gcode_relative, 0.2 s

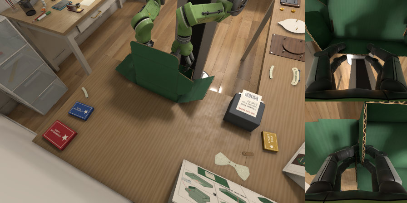R 459 -111 826, 14 -1 -99, 3 100 0, 0, tips 19 2 141, 18 15 149, -18 6 144, -18 -8 144. L 377 55 858, 5 -1 -100, -5 -100 0, 51, tips 18 33 147, 18 -33 147, -18 -32 146, -18 33 147. Base. Camera 946 219 1463, -45 -27 -85, -44 90 -6

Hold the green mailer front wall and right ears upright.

T1 G91 G1 X0.5 Y0.1 Z-4.1
T2 G91 G1 X-1.9 Y-2.3 Z-0.7 A0.0 B-0.1 C1.6 S50.8
